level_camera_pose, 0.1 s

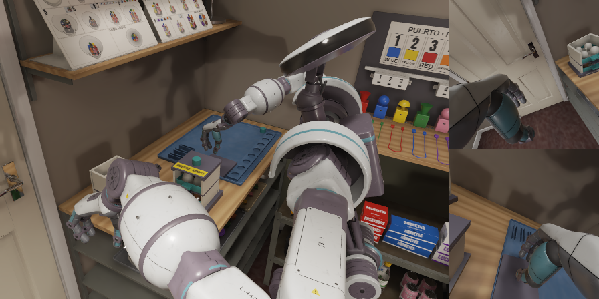R -18 799 1359, 0 100 0, -72 0 69, 28, tips 21 34 153, 34 82 155, 9 82 154. L -271 627 606, -1 100 0, 96 1 -29, 60, tips 21 -18 153, 30 -98 155, 6 -98 155. Base. Camera 931, 3 51 86, 100 -5 0
R495700590500600500428500569028t500500500i500500500m500500500 L432657401499600500596501471060t500500500i500500500m500500500 B500500500

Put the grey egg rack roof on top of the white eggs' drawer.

R500706595500600500429500571028t500499500 Lt500499500m500499500
